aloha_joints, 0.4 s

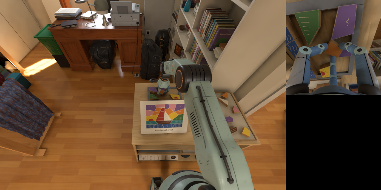R joints -4 67 57 1 50 41, 648 53 39, 1 1 -100, 79 -61 0, 34, tips 0 -25 146, 22 13 147, -22 12 146. Torso joints 314. Base. Camera 43 209 798, 60 -1 -80, -1 -100 0
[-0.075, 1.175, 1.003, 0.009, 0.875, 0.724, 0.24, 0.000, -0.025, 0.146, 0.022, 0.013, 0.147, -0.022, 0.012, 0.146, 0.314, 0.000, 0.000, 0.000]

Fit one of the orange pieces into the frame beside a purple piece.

[-0.075, 1.180, 0.999, 0.009, 0.873, 0.724, 0.14, 0.000, -0.019, 0.144, 0.012, 0.008, 0.144, -0.013, 0.008, 0.143, 0.314, 0.000, 0.000, 0.000]
